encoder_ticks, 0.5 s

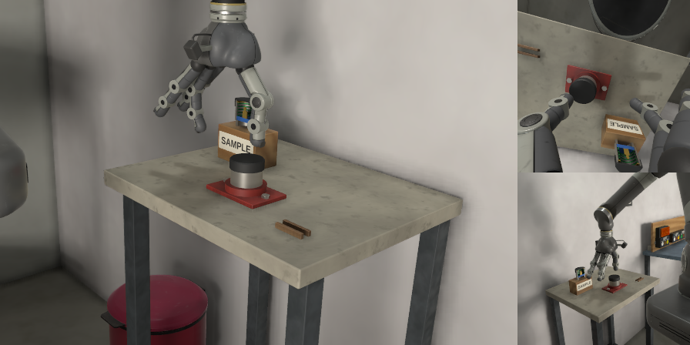R joints 45 24 58 117 -43 62 -100, 516 27 911, 0 -1 -100, -35 94 -1, 100, tips 0 -67 177, 30 125 157, 0 57 178, -30 125 157. Torso joints 667. Base. Camera -20 -857 1187, 54 78 -33, 83 -55 4
2565,2320,2707,3378,1558,2751,908,100,0,-67,177,30,125,157,0,57,178,-30,125,157,667,0,0,2048

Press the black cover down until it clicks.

2641,2285,2756,3325,1584,2845,799,95,0,-61,176,30,125,157,0,58,178,-30,125,157,667,0,0,2048
